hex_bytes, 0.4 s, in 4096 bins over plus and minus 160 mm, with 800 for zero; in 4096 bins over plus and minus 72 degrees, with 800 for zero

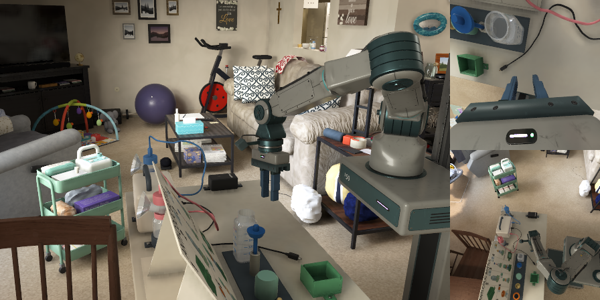R 126 457 1024, 2 99 -14, -50 13 85, 32. Base. Camera 599, 0 31 95, 100 -1 0

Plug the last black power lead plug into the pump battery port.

7DC5D2A7D816742C34B5B800800800
